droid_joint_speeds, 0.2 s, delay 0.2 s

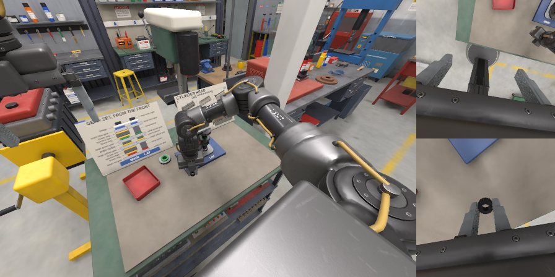R joints 89 29 -112 100 -68 -5 3, 502 -225 114, -1 0 -100, -38 -92 0, 24. L joints 160 -2 -138 96 -29 65 -167, 454 55 555, 0 0 -100, 0 -100 0, 110. Torso joints 923. Base. Head -35 43. Camera 119 -49 724, 60 -42 -68, -57 -82 0

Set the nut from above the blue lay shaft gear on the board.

[-0.25, -0.06, 0.00, -0.24, 0.11, -0.14, 0.29, 1.00, 0.00, 0.01, 0.00, 0.01, 0.00, 0.00, 0.00, 0.00, 0.000, 0.000, 0.000, 0.00, 0.00, 0.00]
